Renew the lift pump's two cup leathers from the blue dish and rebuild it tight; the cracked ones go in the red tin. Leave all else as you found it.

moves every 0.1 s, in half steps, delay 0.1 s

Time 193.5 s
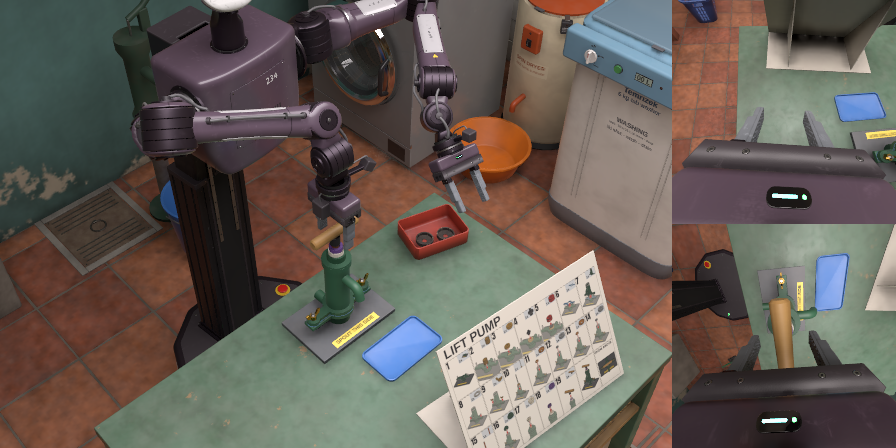C545 R484820553500600500566500425070e413729533 L562837591538570440415500447057e536773708

R497452499
R492436497
R486432494e477464527
R469444477e460462528
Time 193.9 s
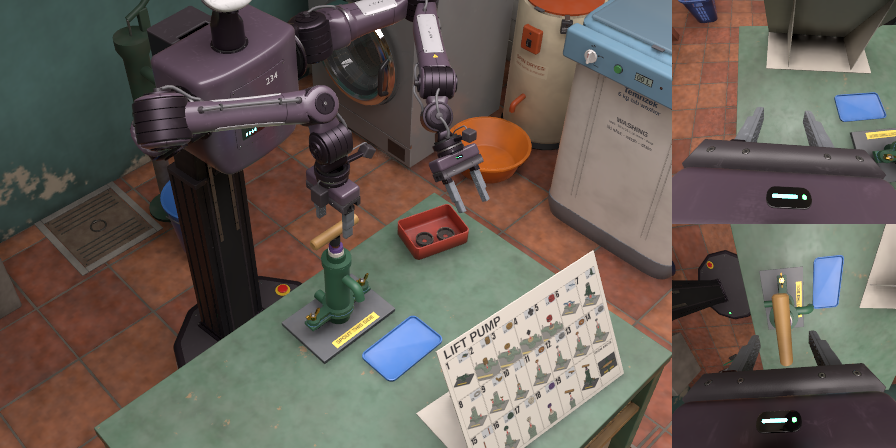C545 R483807552500600500567500425070e409723536 L562837591538570440415500447057e536773708

R448462463e447480510
R433474450e437496495
R427478442
R432482447
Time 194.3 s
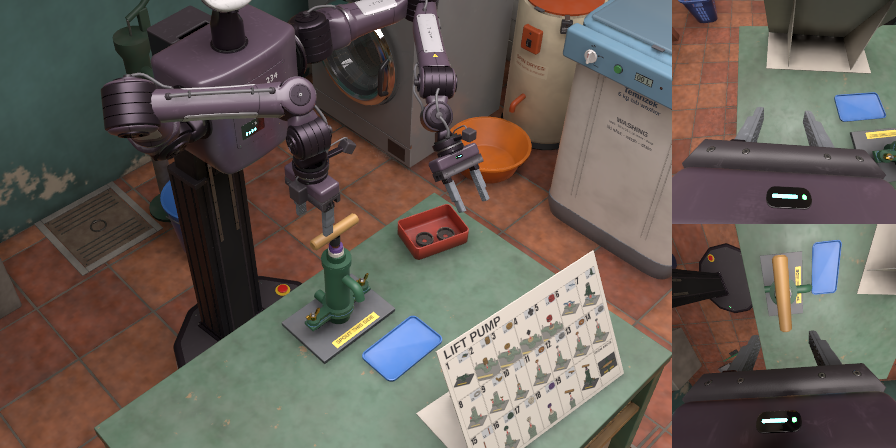C545 R470800542500600500566500425070e394721536 L562837591538570440415500447057e536773708

R440486456
R458488469
R472492480
R484496490
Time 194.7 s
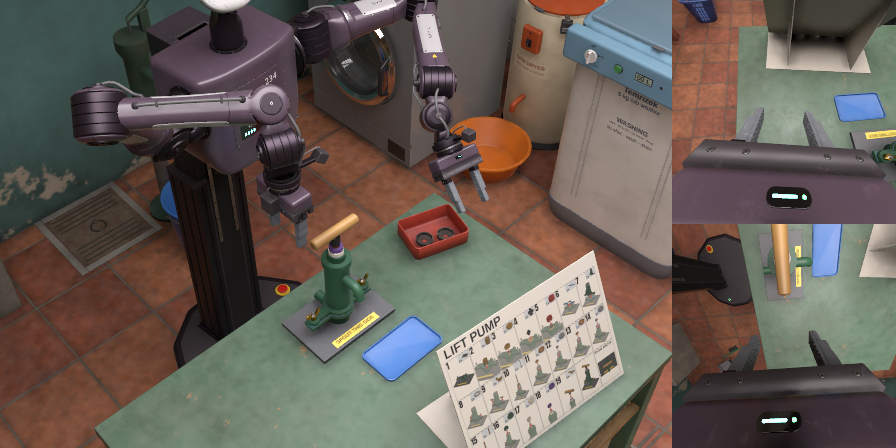C545 R460798534500600500567500425070e384723535 L562837591538570440415500447057e536773708

R490498494
hold
hold
R498498501
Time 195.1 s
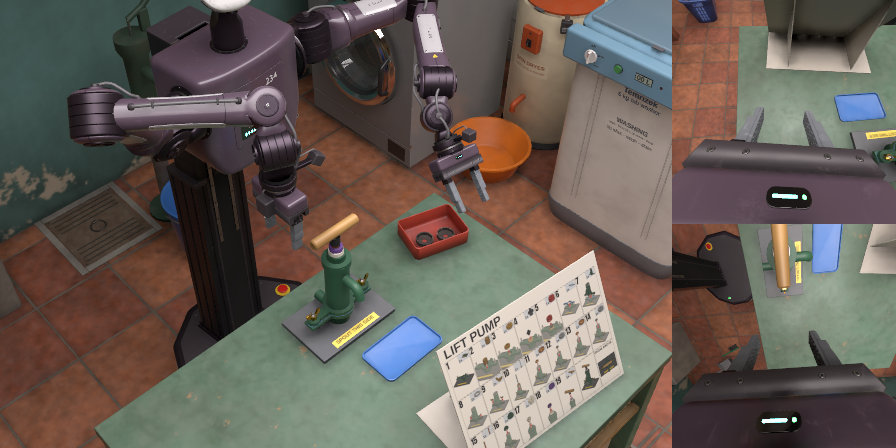C545 R459798533500600500566500425070e384723535 L562837591538570440415500447057e536773708

hold
hold
hold
hold
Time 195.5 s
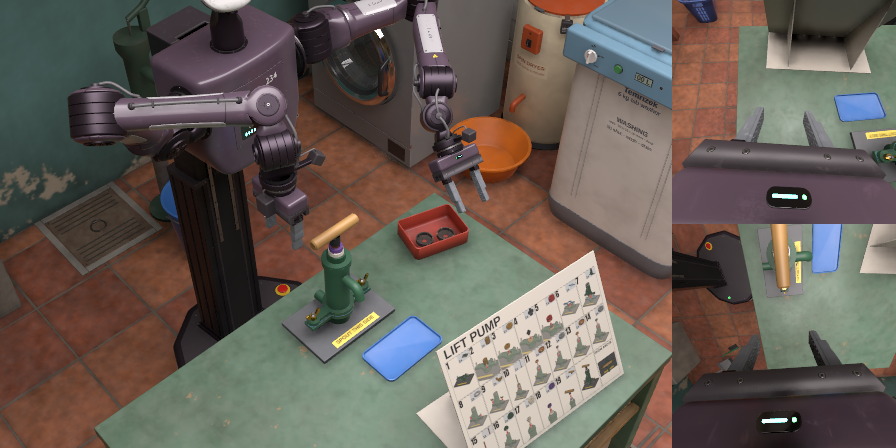C545 R459798533500600500567500425070e384723535 L562837591538570440415500447057e536773708

hold
hold
hold
hold
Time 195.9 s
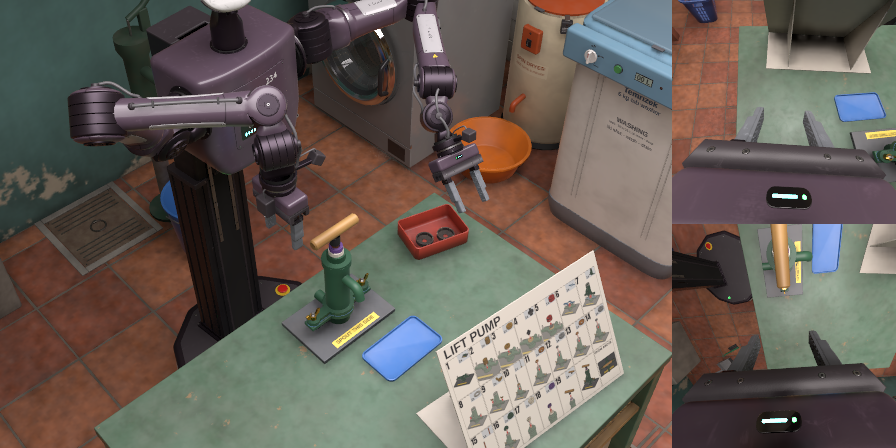C545 R459798533500600500566500425070e384723535 L562837591538570440415500447057e536773708

done
